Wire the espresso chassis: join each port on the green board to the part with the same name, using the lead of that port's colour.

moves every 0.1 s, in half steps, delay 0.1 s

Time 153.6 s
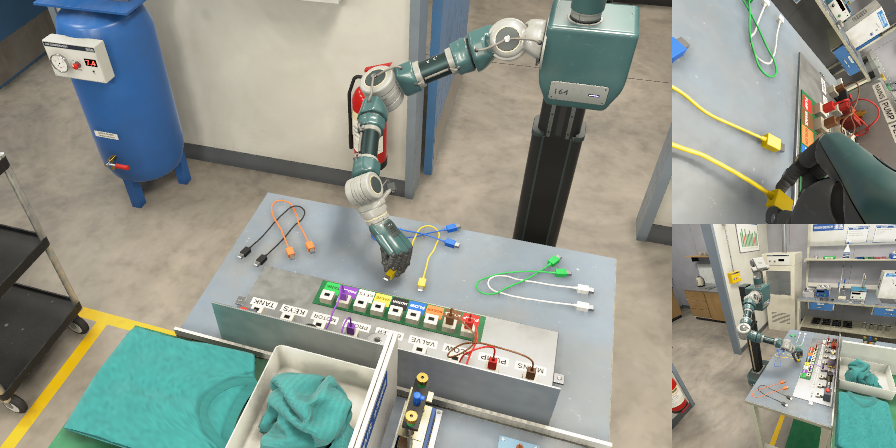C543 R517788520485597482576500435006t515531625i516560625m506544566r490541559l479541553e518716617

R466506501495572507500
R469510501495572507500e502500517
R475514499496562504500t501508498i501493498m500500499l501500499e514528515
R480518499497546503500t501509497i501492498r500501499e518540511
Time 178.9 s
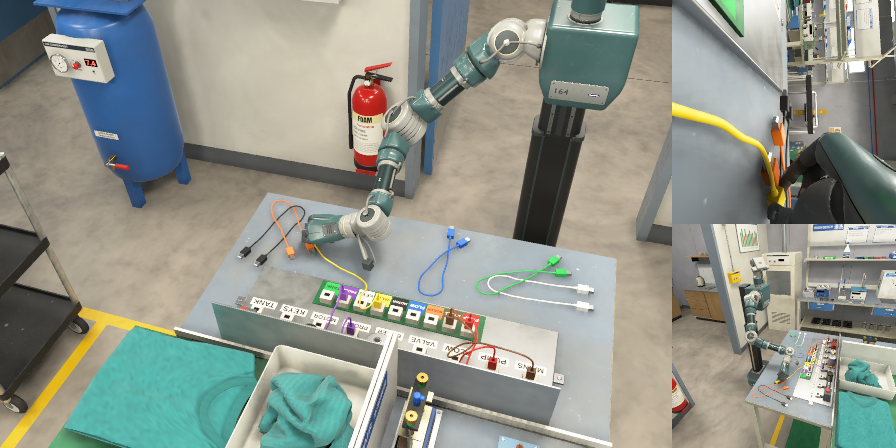C543 R466792557465566567407482469004t515535624i516563625m507544568r491540559l479540554e532739608

R513454485499500499500m500500497r500501498l500501498
R529430457494502484500m500500497l500501498
R547422433486506467500r499501498
R559424411472510463500m500501498r499501499l500501499
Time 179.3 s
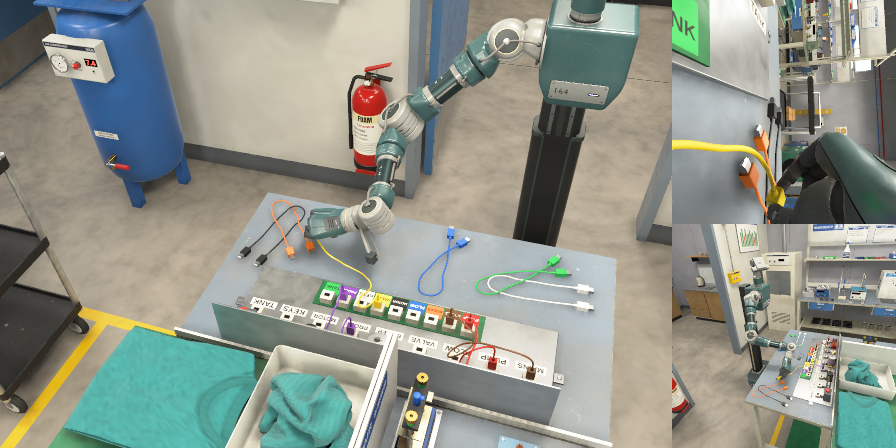C543 R470783552470570565405487471004t515535624i516562625m507544564r491541558l479541552e530737608

R565438405458516468500
R568448402447520478500t502514495r500502499
R571456403444522486500
R574466403444522492500
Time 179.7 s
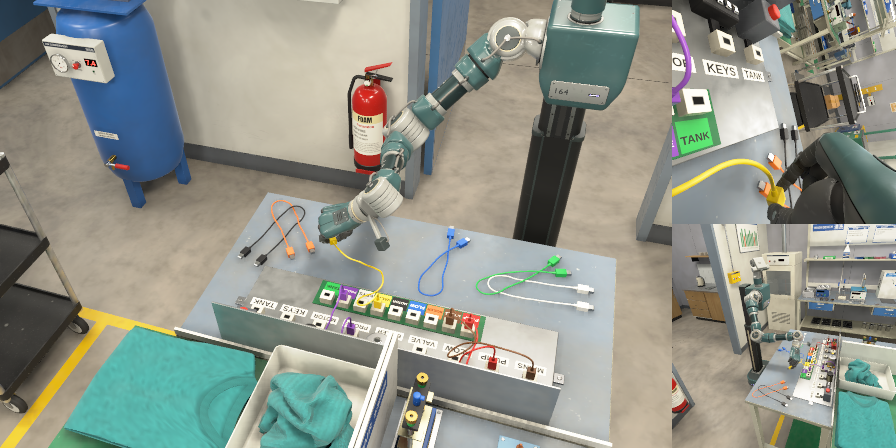C543 R484772531492590542401500483004t515535624i516563625m507545563r490542556l478541551e532737596

R574472403444522495500e536522453
R574478400442522496500e542524457
R574482400442522499500e549526458
R577488400443520500500
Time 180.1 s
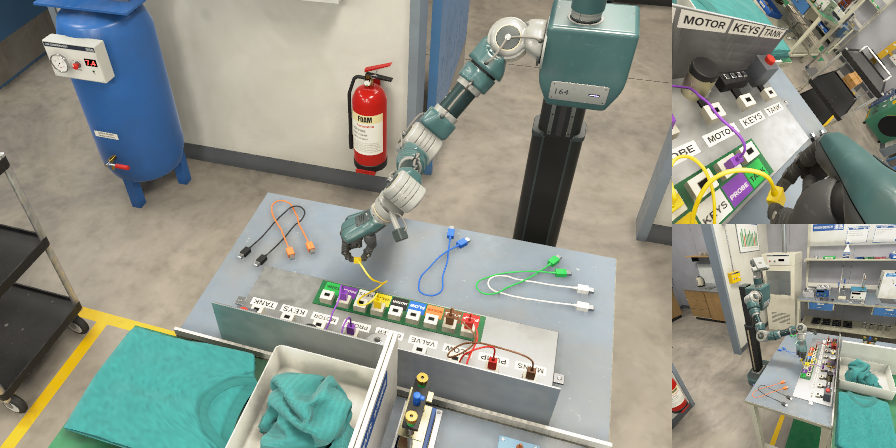C543 R499767509500600504400500499004t515535624i516563625m507545563r490543556l478541551e540741587

R578494399443520503500
R578502399443522506500
R577506397443522509500
R577516397444522510500e570522463
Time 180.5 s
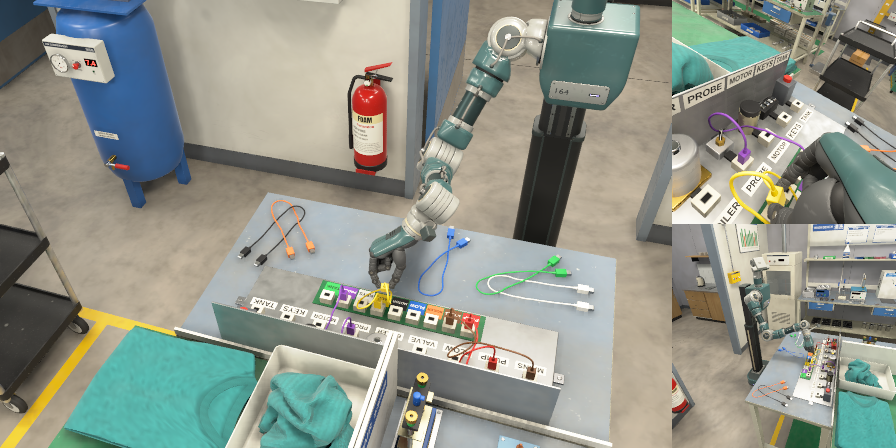C543 R514766486494594465401499514004t515535624i516563625m507545563r490543556l478541551e553748578

R574524400447520510500e555510466
R565534414459516508500e530496467
R548538431470510506500e510486469
R527538459484506504500e504486478
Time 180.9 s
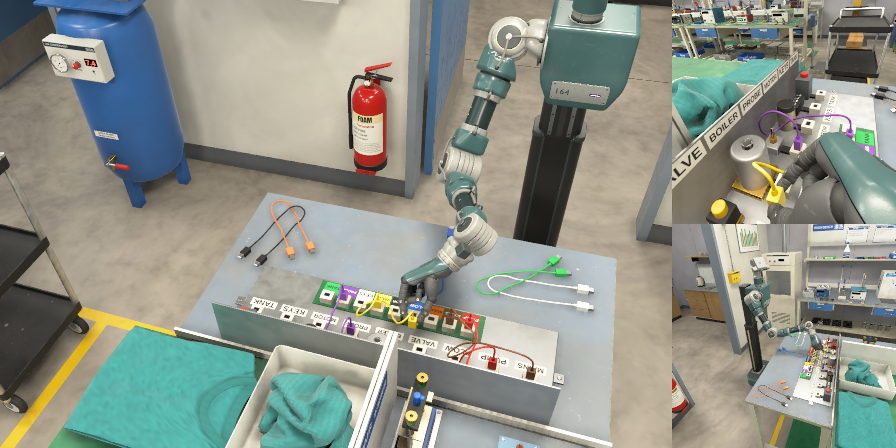C543 R527771466483577439404500527004t515535624i516563625m507545563r490543556l478541551e564750571

R514530479
R505516493
hold
hold
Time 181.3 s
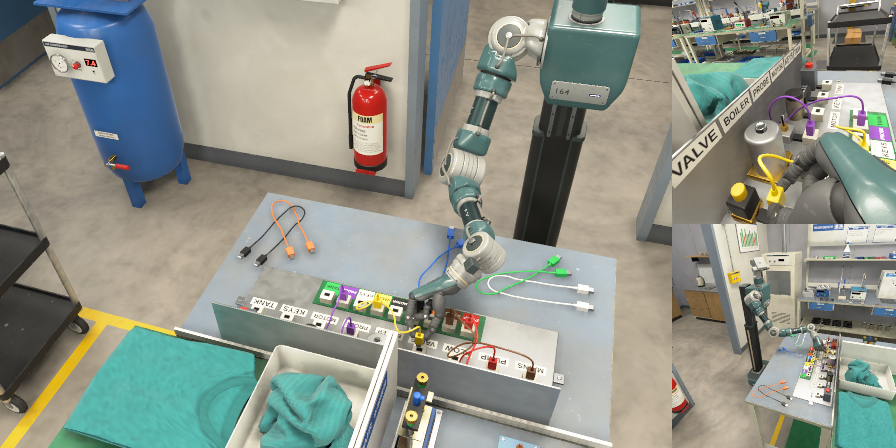C543 R529777461481574435404500529004t515535624i516563625m507545563r490543556l478541551e565748568

hold
R504506504
R508512506501502499500
R508514506t501514496i502485495
R506512503
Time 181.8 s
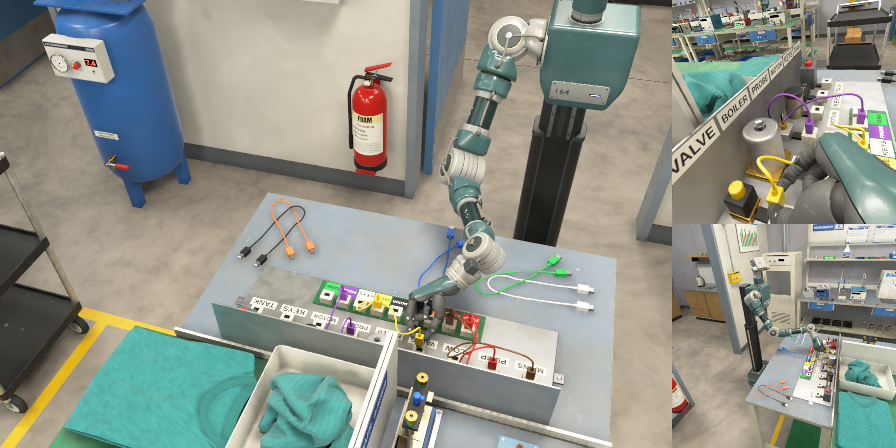C543 R530778462481574436404500529004t515535624i516563625m507545563r490543556l478541551e566749568

R501512501
R503510500
R503510500
R503510500
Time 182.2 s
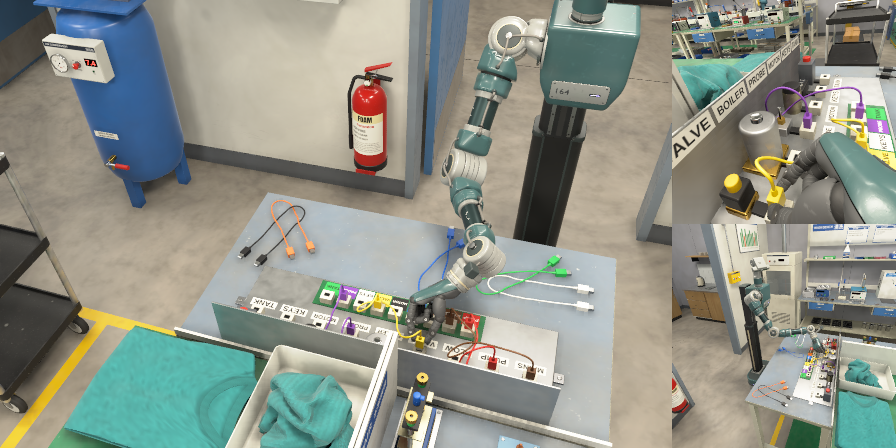C543 R530781462481575436404500529004t515535624i515562625m507545563r490543556l478541551e567749568

R503508503
R503506503503500500500
hold
hold
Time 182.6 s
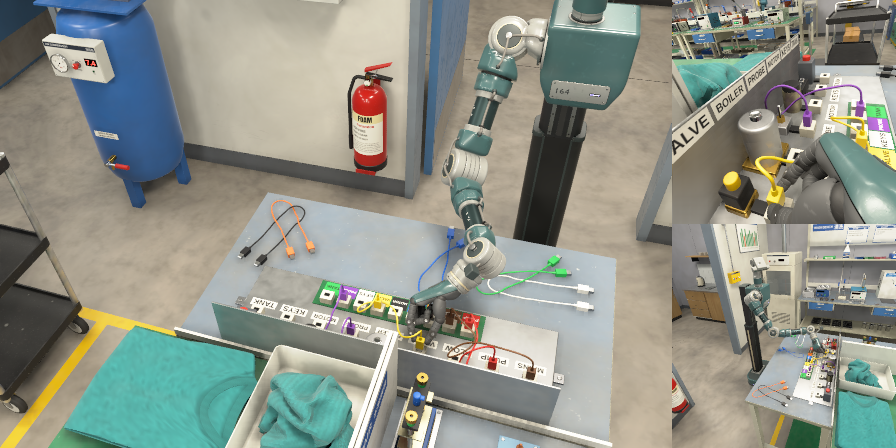C543 R530782462480574436404500529004t515535624i515562625m507545563r490543556l478541551e567749568

hold
R503512500
R503520500503500503500t502522491i504477491m500500501
R504524502t503531485i506469485
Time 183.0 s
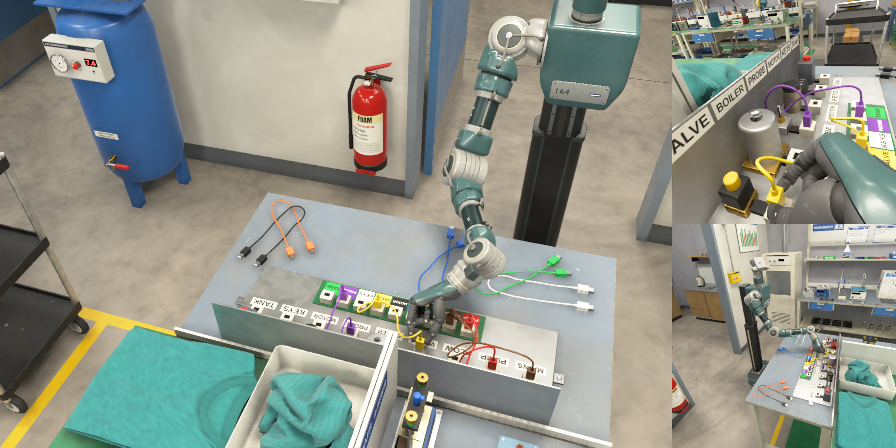C543 R530782462480575436404500529004t515535624i515562625m507545563r490543556l478541551e567749568

R506524503503500503500
R504528504503500503500i506468485m500500499
R504530504
R506532503504500502500t502530485i505469485
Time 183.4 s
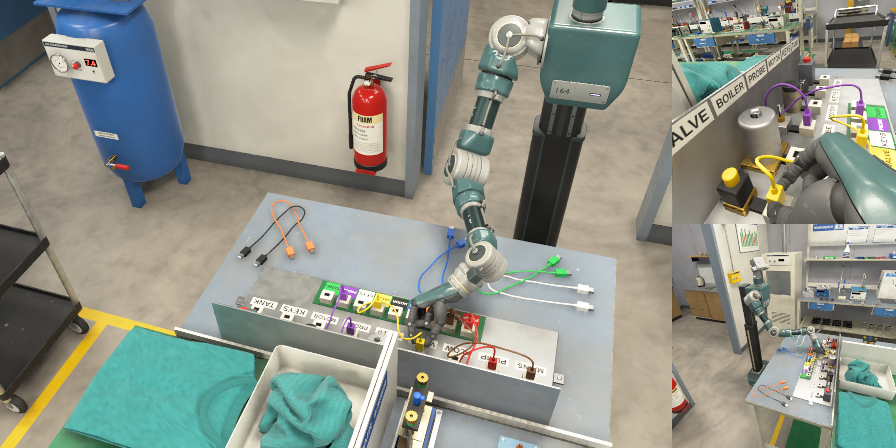C543 R530783462478574437404497529002t517536624i516562625m507545563r490543556l478541551e568749567

R504534502
R504532502
R504524504
hold
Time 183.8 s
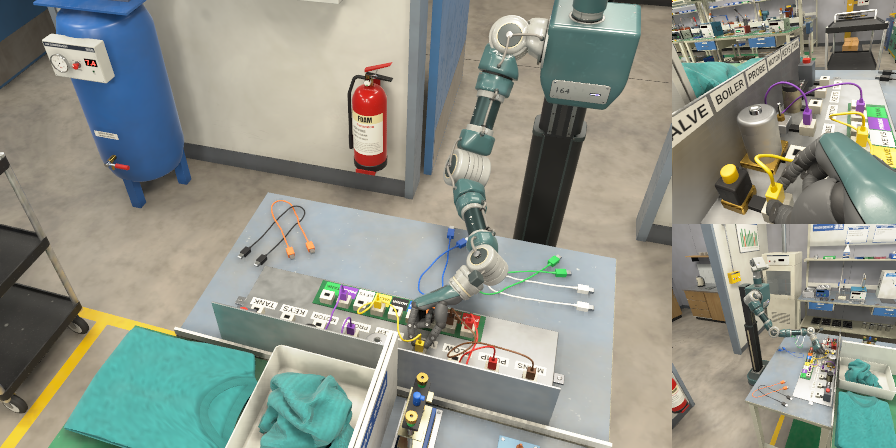C543 R530785462477574437405495529002t518537623i517563625m507545562r490543556l478541551e568749567

hold
R503510503
R503500500
R503494500
R504492502
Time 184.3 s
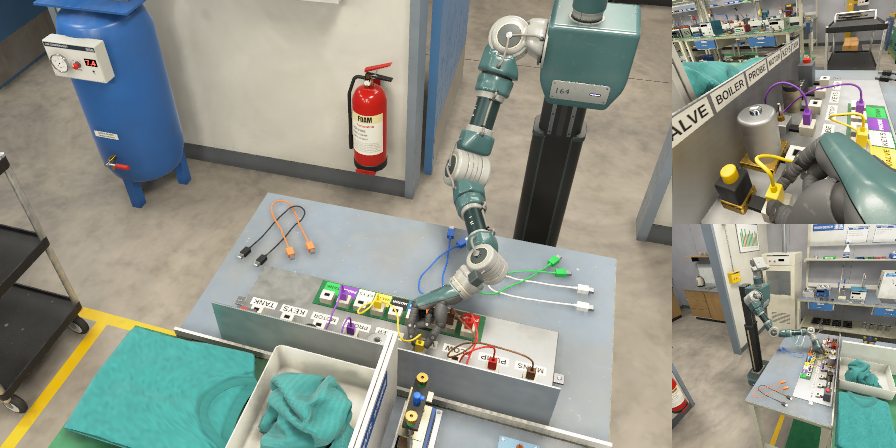C543 R530785462477575438405495529002t517537623i516563625m507545562r490543556l478541551e568749567

R504492502
hold
Rt503530486
hold
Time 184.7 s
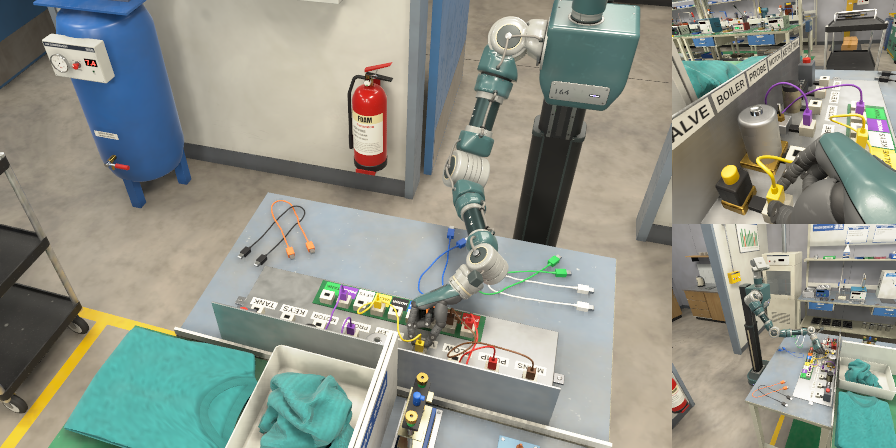C543 R530784462477575438405496529002t516537623i516563625m507545562r490543556l478541551e568749567

R503498503
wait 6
Rt504530485
Rt504529486i505470486
Rt502515495i502485495
Rt499500500i501500500
Rt500499500i500501500
Rt500498500i500501500
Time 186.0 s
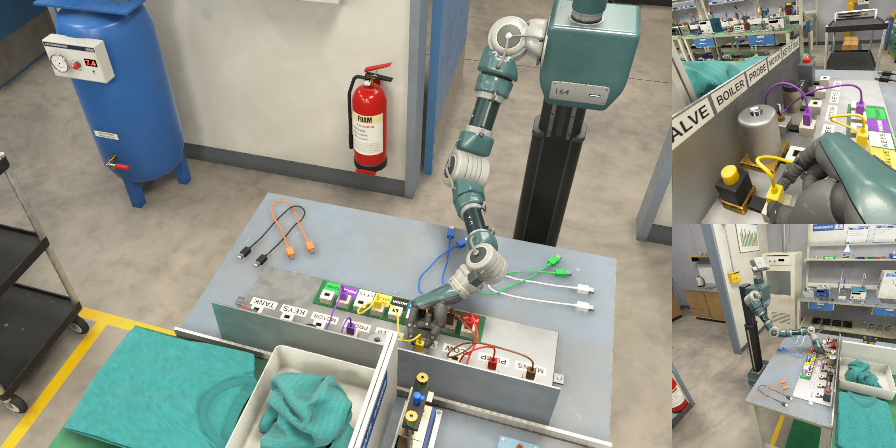C543 R530784462477575438404495529004t517535624i516565626m507545562r490543556l478541551e568749567

Rt500498500i500501500
Rt500497500i500502500
Rt500493500i500505499m500499505r500500503l500499503
Rt499493500m500499506r500499504
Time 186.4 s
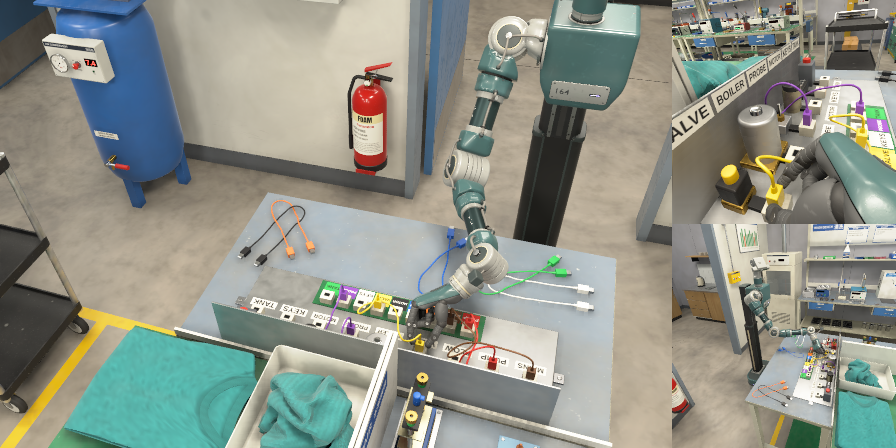C543 R530784462478575438404496529008t516533624i516567626m507545563r490543556l478541551e568749567

Ri499501500m500501507r500498507l501497504
Ri499498500m500500506l501499504
R503492503m499500505r500500503l500500503
R504480507i500498500r500500502l500500503
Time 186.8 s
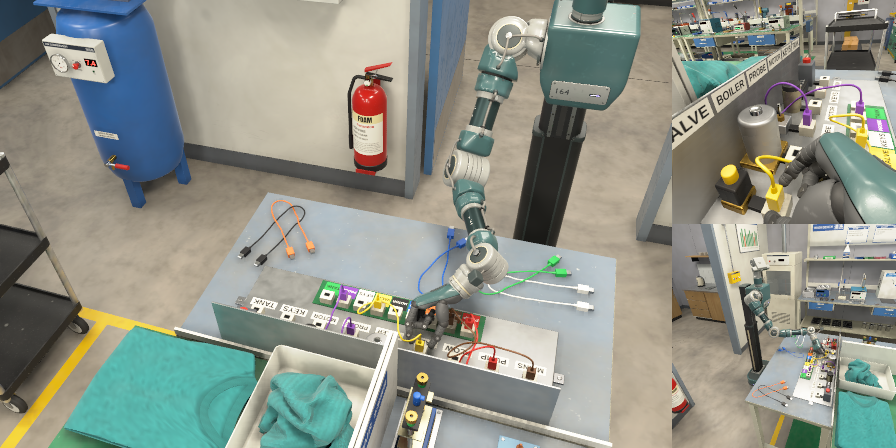C543 R530784462477575438404495529015t516526624i515569625m507544572r490541563l479539557e568749567

R507464513m500500502r500500502
R508448520
R509430524m500500501r500499501l501500501e478498512
R510414526r500499501e471492507
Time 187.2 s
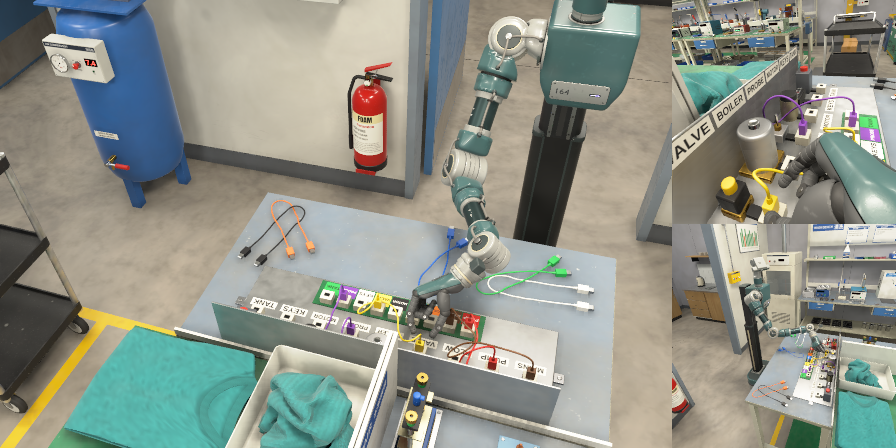C543 R531776465477575438404496529014t516526624i515568625m507544574r490541565l478539559e567750569

R509410522l500500501e476488500
R509418519e485490495
R507442513
hold
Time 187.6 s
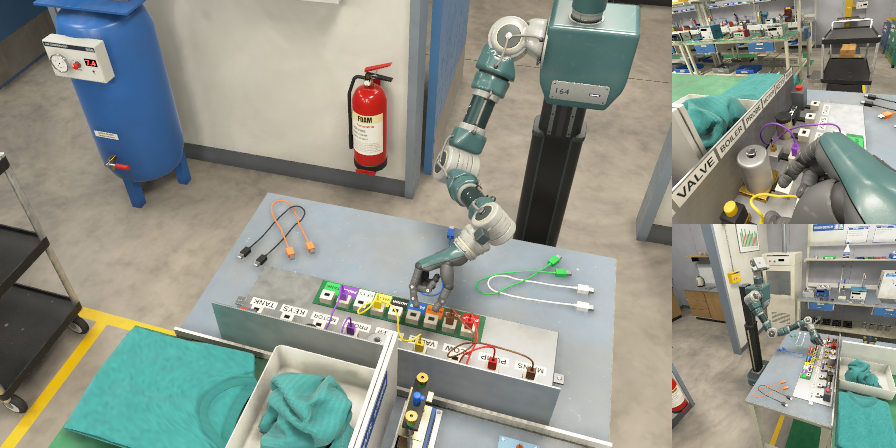C543 R533759469478575438404496529014t516526624i515568625m506543574r490540566l478539560e562749571

hold
hold
R503498500
B500497500
B500489500
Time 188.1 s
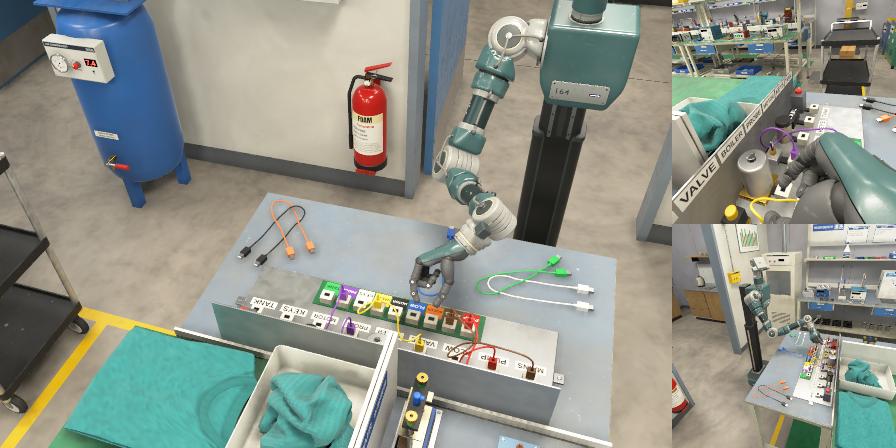C543 R533758469478575438404496529014t516526624i515568625m506543574r490540566l478539560e562748570

B500478500
B500467500
B500458500
B500451501
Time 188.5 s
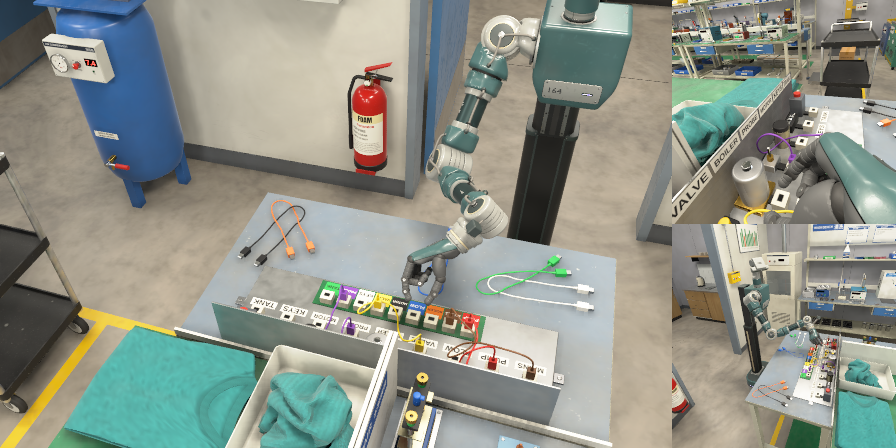C543 R526757471477575438405495529014t516526624i515568625m506543574r490540566l478539560e555748573

B500447501
B500446501
B501448500
B501452501
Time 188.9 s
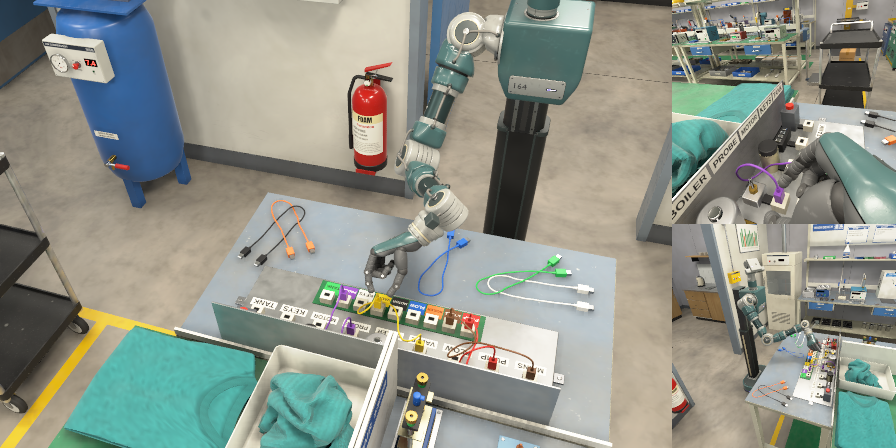C543 R503758479478575438404496529014t516526624i515568625m506543574r490540566l478539560e530748581

B500458501
B500466501
B500476500
B500487500
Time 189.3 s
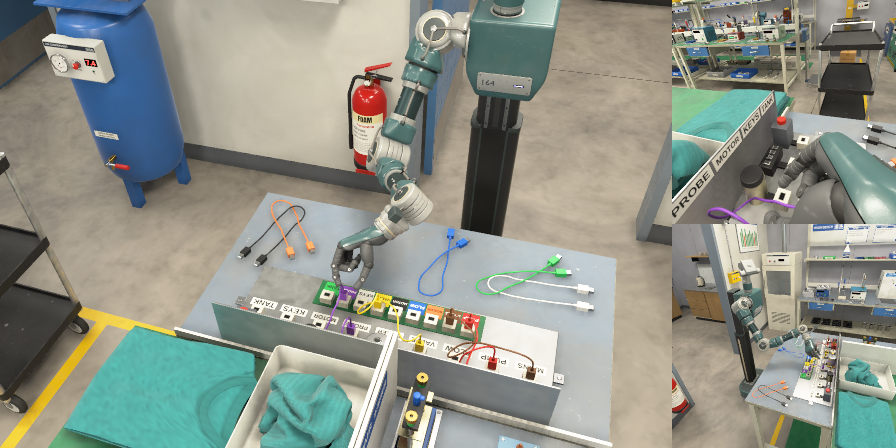C543 R489758484478575438404496529014t516526624i515568625m506543574r490540566l478539560e519748585

hold
hold
hold
hold
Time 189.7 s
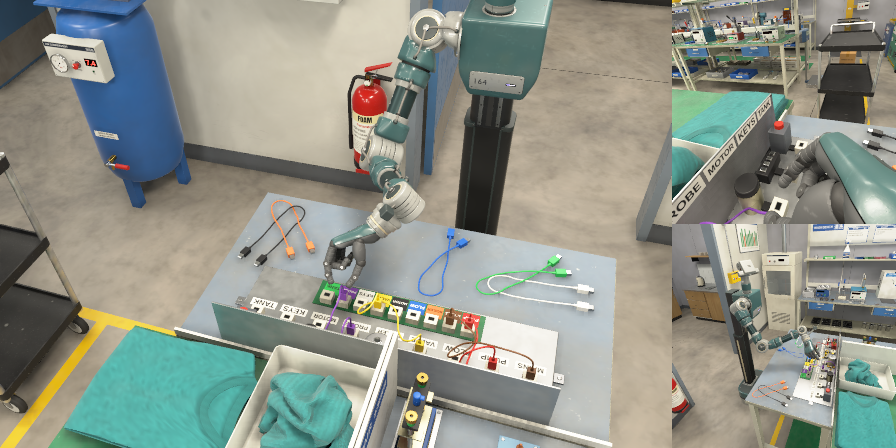C543 R487758484478575438404495529014t516526624i515568625m506543574r490540566l478539560e516748586

hold
hold
hold
hold
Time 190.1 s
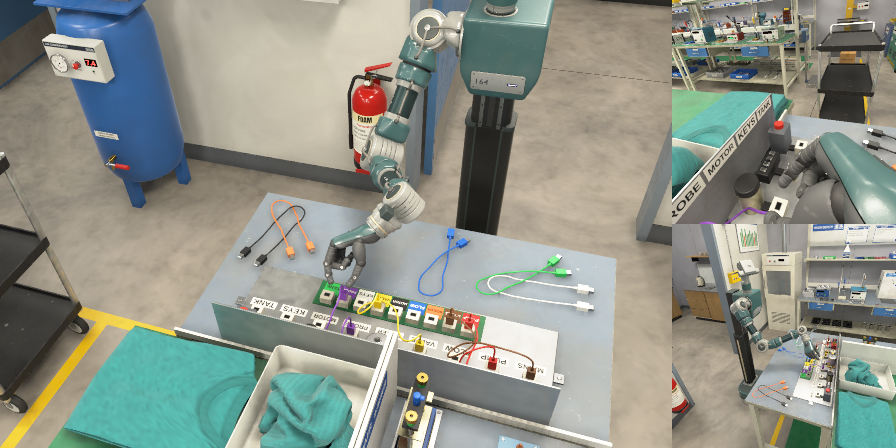C543 R486758485478575438404496529014t516526624i515568625m506543574r490540566l478539560e515748586

R501486501507486499500t500496500i500504500
R497472506513468496500t500495500
R489456515519448494500
R486448526524434491500
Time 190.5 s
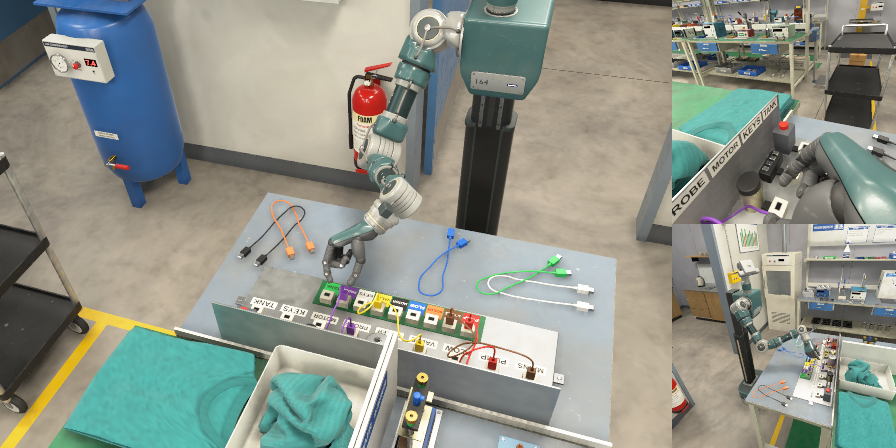C543 R486755485485578439402496519019t515523624i515571625m506544574r490540566l478539560e512747587

R484450539527426497500e414464545
R484460547528424504500e412458552
R482476554528424510500
R483484556526424514500
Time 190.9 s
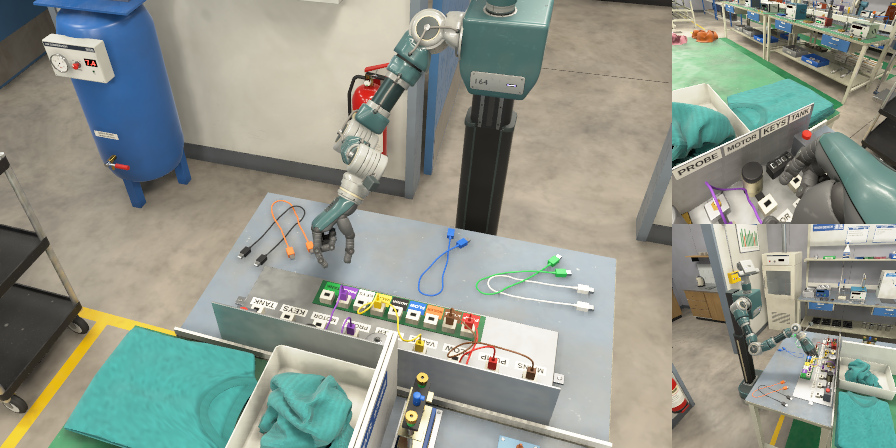C543 R484747492513588455404499471021t515522624i515572625m506544574r490540566l478539560e497741596

R484494557525424518500
R486500559523426520500
R486504559520426522500
R486508559517424525500
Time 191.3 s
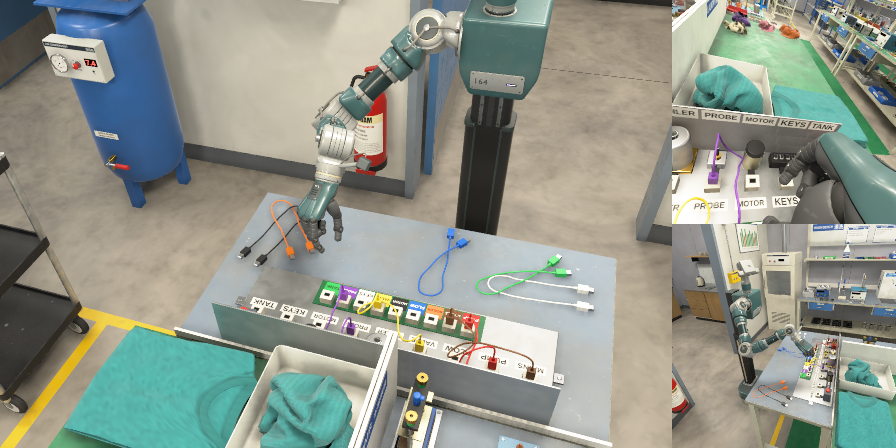C543 R480746505520596481432499426021t515522624i515572625m506544574r490540566l478539560e484733608

R487514557513424529500
R489518559510426529500
R490522558506426530500
R489522559503424530500
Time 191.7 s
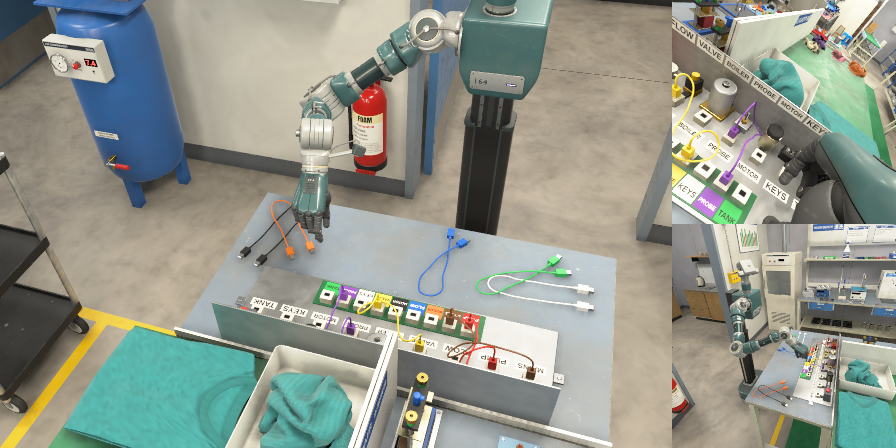C543 R476749518505600499485500401021t515522624i515572625m506544574r490540566l478539560e475724623

R489526559497424530500
R489528559493424528500
R491532559489424529500
R490534558486426529500
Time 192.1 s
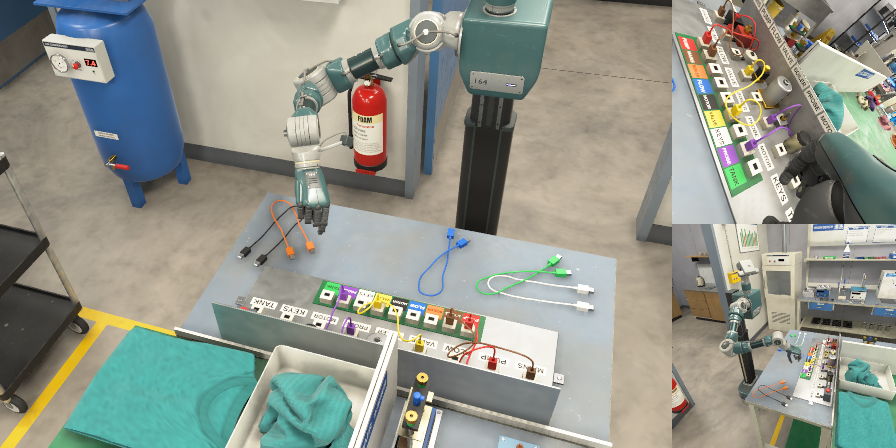C543 R473754529488599495532499405021t515522624i515572625m506544574r490540566l478539560e473720633

R489538556483426526500
R486540556480424523500
R486544553478424520500
R486548550475424517500
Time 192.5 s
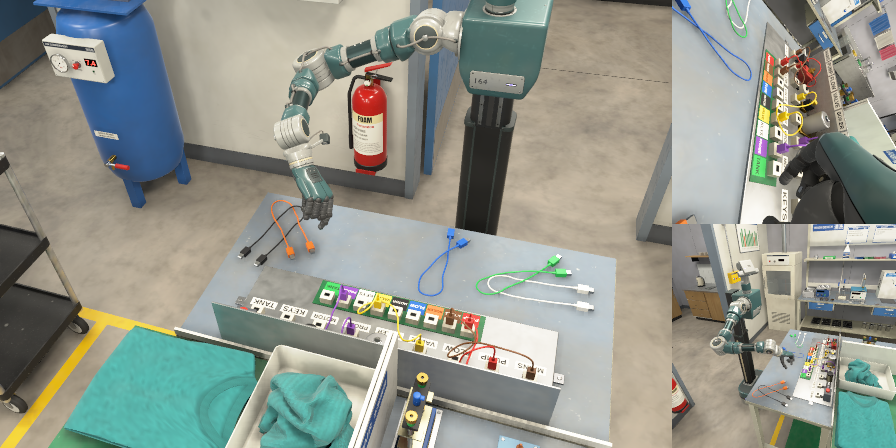C543 R469762541478593471579500439021t515522624i515572625m506544574r490540566l478539560e473715648

R488552546474424513500
R487554542471424510500
R486558535471426507500
R487560528473430503500
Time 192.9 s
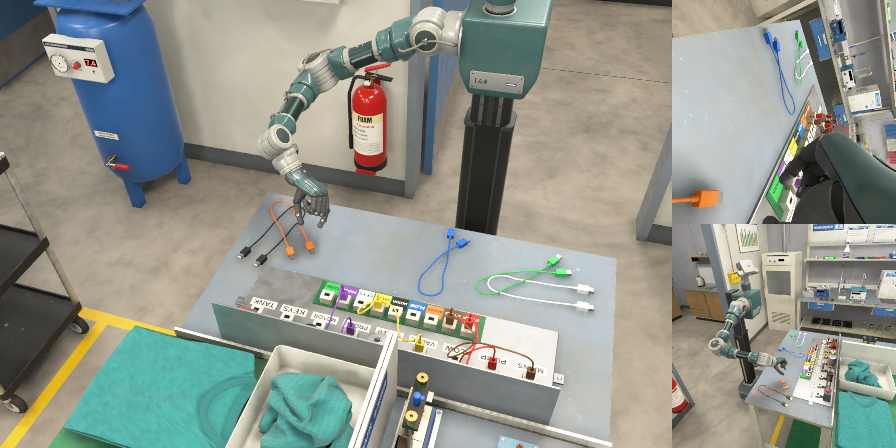C543 R467771548491585449598499481021t515522624i515572625m506544574r490540566l478539560e476721649

R492554518480444502500
R497544511486460499500
R501532507493480501500
R504522504
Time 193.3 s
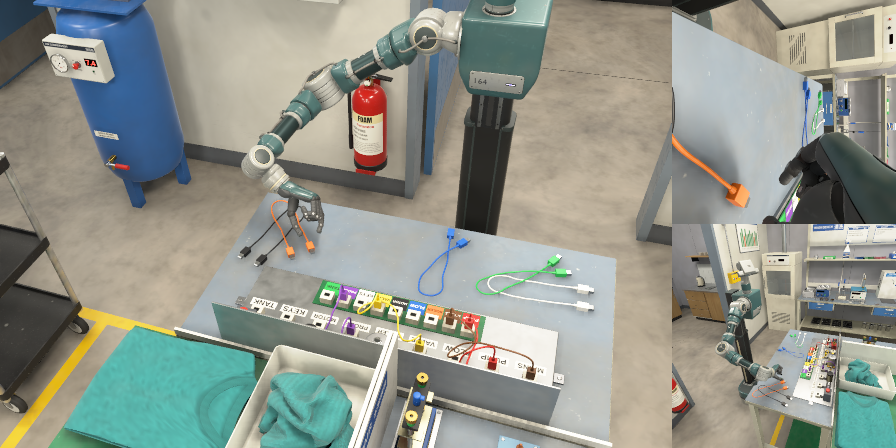C543 R465782552514576436598499521021t515522624i515572625m506544574r490540566l478539560e478729640

R503510503
hold
hold
hold
R497512503492488497500
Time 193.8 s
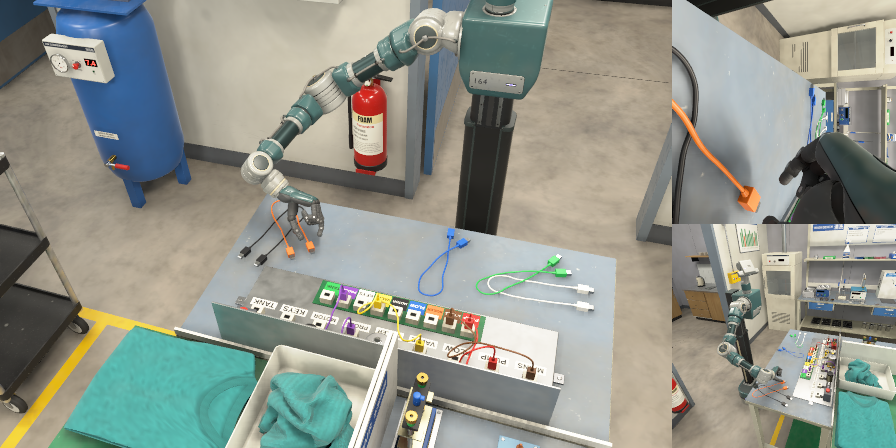C543 R466785552515575436597500524021t515522624i515572625m506544574r490540566l478539560e479730639

R494526503485480495500t500502500i500499500
R496534501487484495500t500503500i500496500
R500530500t500501500i500499500
R503522503499498501500t500503500i500497499
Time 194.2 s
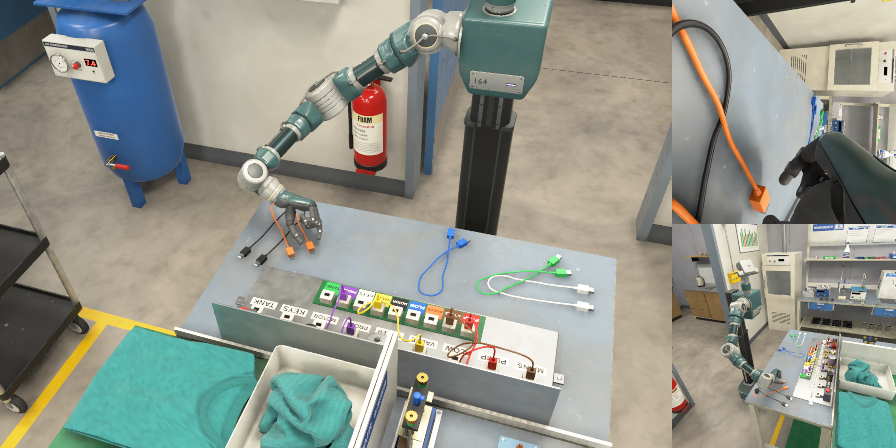C543 R465790552524570433594499533018t516523624i515570625m506544574r490540566l478539560e481733633

R504516502t500507499i501493498m500500498r500500498l501501498
R503510503t499499500i499501500m500500501r499500500l501500500
R501506501t500502500i500498500m500500501r500501500
Rt499498501i499502501r500500501
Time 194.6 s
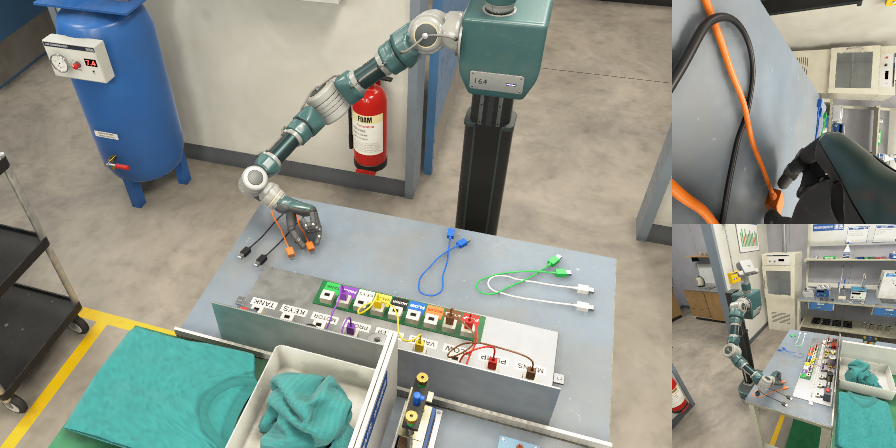C543 R465793553524570432594500533012t516527623i516566624m506543573r490540565l479539559e481734632

Rt500502500i500498500
Rt501507499i501493499m500500497r500500498l500500498
Rt501510498i501491498r500500497
Rt501511497i501490497m500500497r500500497l501500497
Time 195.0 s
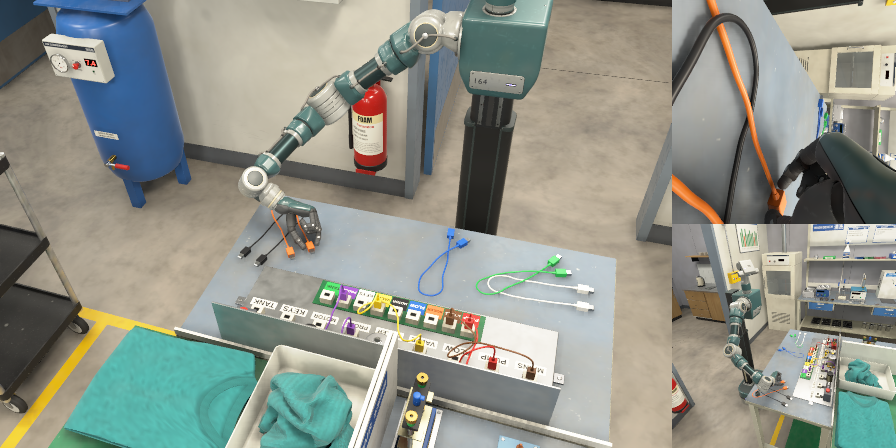C543 R465794553524570432594500533009t516530624i516564624m506543573r490540565l479539559e481734632

Rt500509498i500492498m500500497r500500497l501501497
Ri501492498m500500497r500500497
Rm500500497r500500497l500500498
Rt501509498i502491498m500500497r500500497l500500498
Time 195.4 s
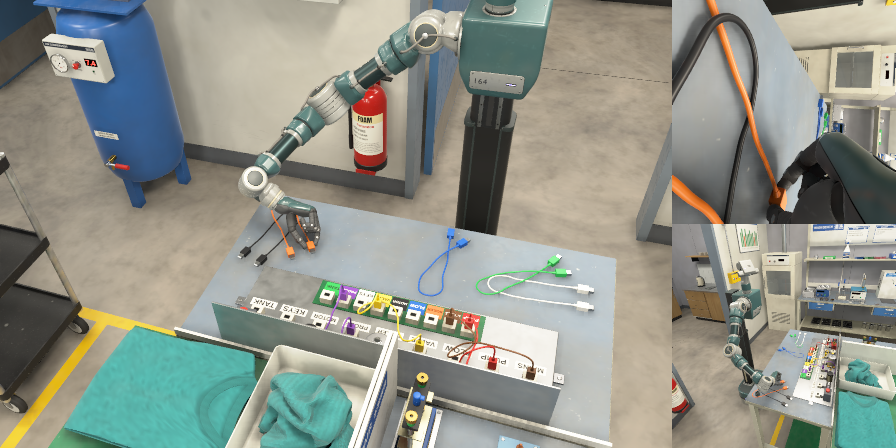C543 R465794553524570432594500533005t515533623i516561624m506543569r490540561l479540555e481734632

Ri501491498m500500497l500500498
Rm500500497r500501497l500501498
Rt501510497i501490497m500500497l500501498
R504488502t501511497i501489497m500501498
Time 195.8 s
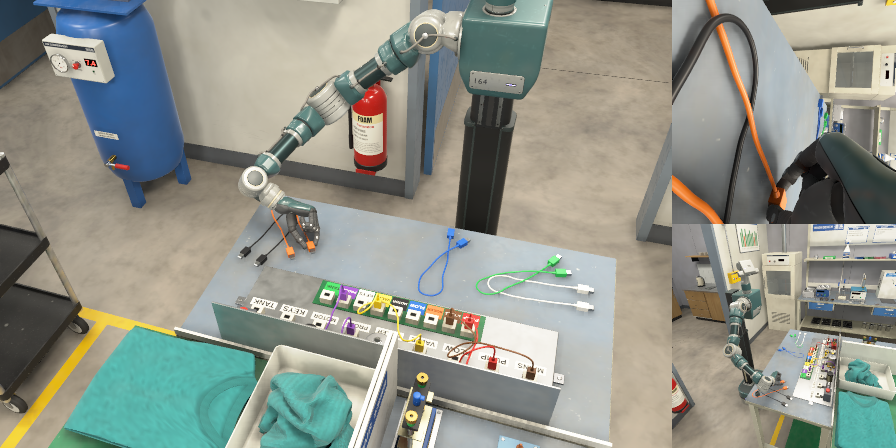C543 R465794553524570432594500533005t515533624i516561625m506544565r490541558l479540553e481734632

R504470502t501512496i502488496m500501498r499501499l500501499
R503440503503504500500m500501499l500501499
R504412504507510502500r500501499
R505392506513522505500e474448561
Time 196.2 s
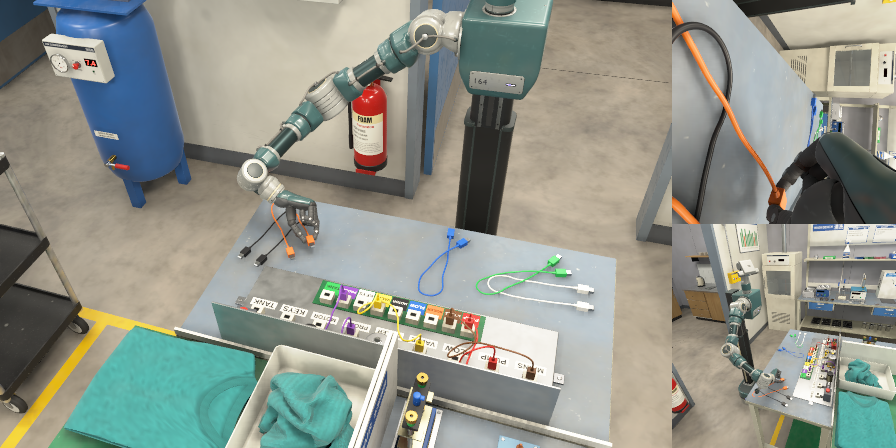C543 R465783553522571433595499530005t515533623i516561625m507545563r490542556l478542551e479730637

R508386506521538505500
R511384506530552503500r499501499
R511388503537562499500
R510394502541566495500
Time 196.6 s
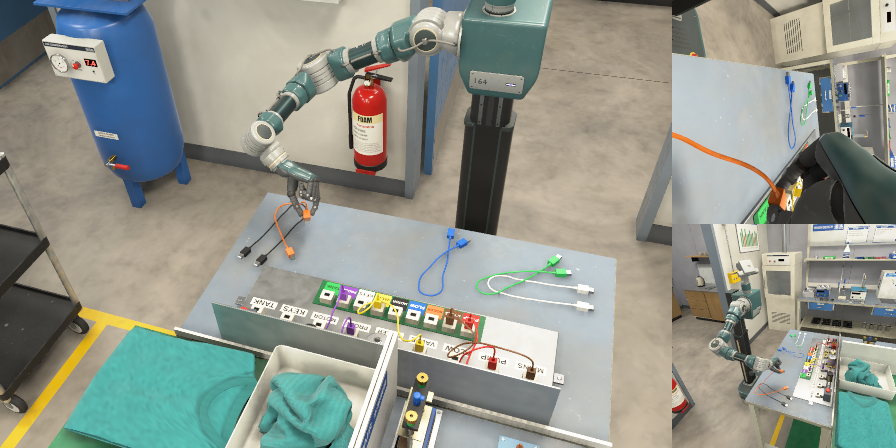C543 R465761554498584446600500497005t515533623i516561625m507545563r490542556l478542551e473715651

R508402500540568491500e475400523
R507404502539568486500
R506404503538568482500
R504400502535568476500
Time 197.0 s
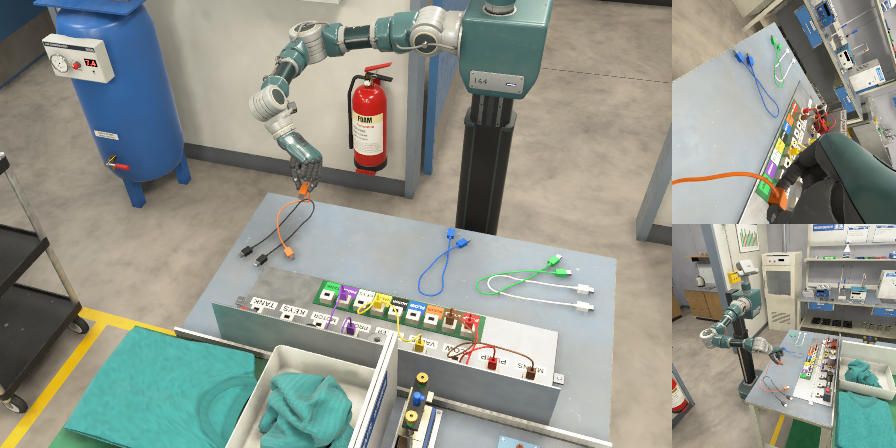C543 R465742555486596476587500452005t515533623i516561625m507545563r489542556l478542551e469695654

R501396501532568473500
R500394503528568469500
R498396504526568466500
R498402504523568463500
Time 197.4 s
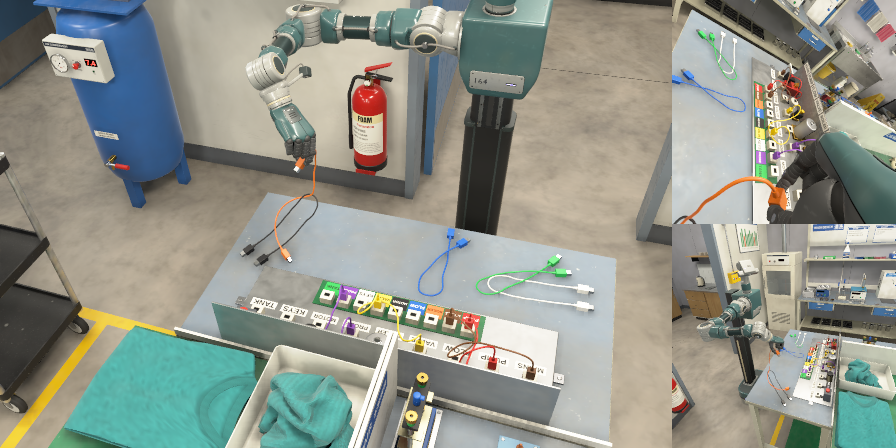C543 R465723556498600498560499420005t515533623i516561625m507545563r489542556l478542551e468686653

R497406503519568461500
R497410506512568460500
R497410506508568458500
R497410508504568456500
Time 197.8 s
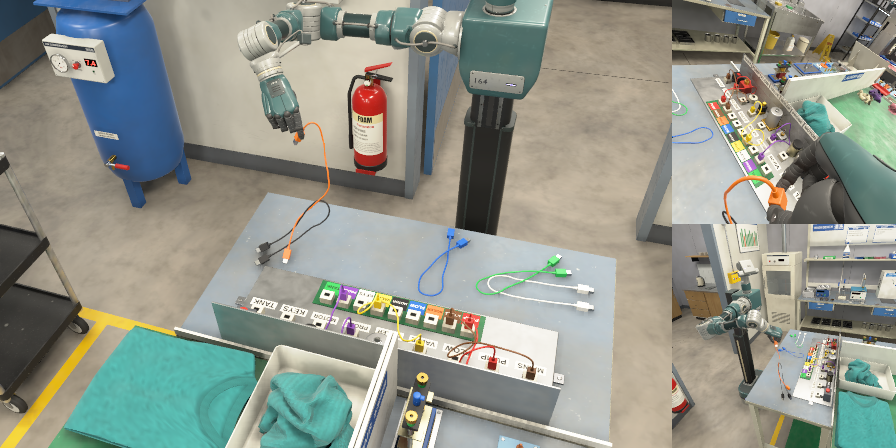C543 R465704557526596503516499401005t515533623i516561625m507545563r489542556l478542551e468683653

R498408507499568457500
R500404508493566460500
R501398507490562463500
R502392509489554467500
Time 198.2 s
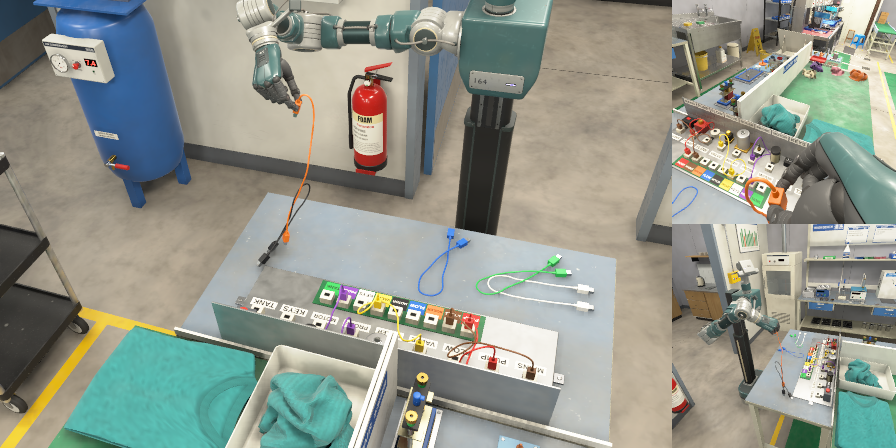C543 R464685557550585483469499405005t515533623i516561625m507545563r489542556l478542551e468691652

R504390507488544475500
R504398504491530484500
R506412500495514491500
R504432499t502512497r500501500
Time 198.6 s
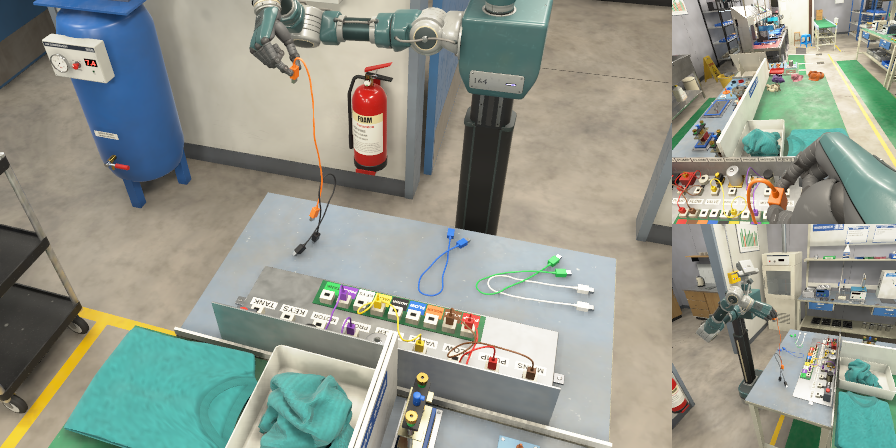C543 R465663557555575463444500417005t515533623i516561625m507545563r489542556l478542551e468687653

R504452502
R504472502
R504486502
R503496500500502500500
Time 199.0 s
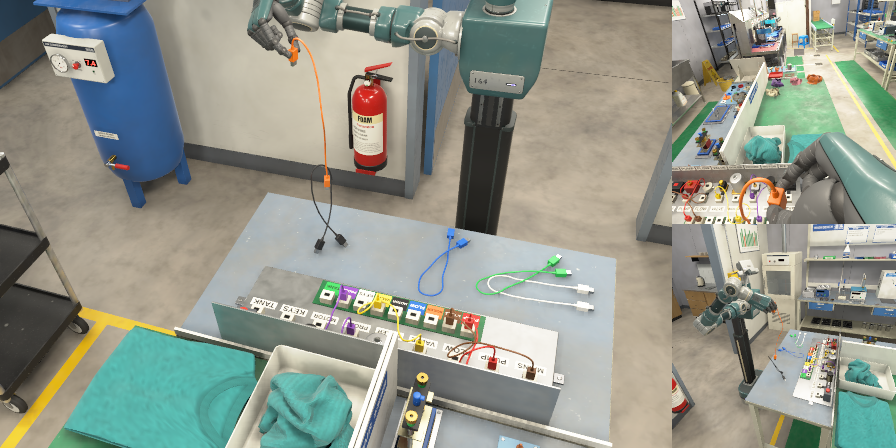C543 R465655557555574462444500417005t515533624i516561625m507545563r490543556l478542551e469675654

hold
R504500502
hold
hold
